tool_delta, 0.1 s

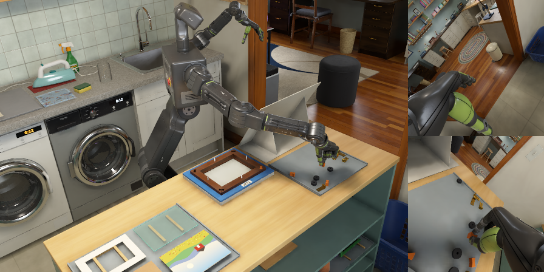R 445 979 1409, 0 100 0, 71 0 70, 0, tips 15 39 124, 16 56 125, 6 44 67, -9 40 59, -21 40 53. L 246 730 2341, 0 100 0, -97 0 -26, 96, tips 15 12 123, 21 -106 124, 4 -106 125, -13 -107 122, -28 -104 102. Base. Camera 1061, -3 50 86, 100 6 0

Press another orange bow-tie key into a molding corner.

R500499477500500500500t502513496i502488496m500500498r500501498l500501499 L500500500500500500500 B500500500
